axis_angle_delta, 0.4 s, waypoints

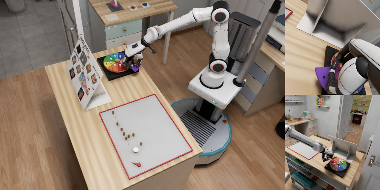R 398 -462 86, 3 -3 -100, 76 -65 4, 1, tips 24 49 154, 26 79 156, 9 64 89, -15 61 79, -31 59 72. Base. Camera 1360 394 1267, -52 -40 -75, -65 75 5

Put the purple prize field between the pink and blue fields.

position: -2.5 -6.7 0.0; rotation: -0.01 0.00 1.00 24.4; gripper: 0.0; thumb: 0.2 1.1 -0.4; index: 0.2 -1.1 -0.5; middle: 0.0 0.0 0.0; ring: 0.0 0.1 0.0; little: 0.1 -0.1 0.1
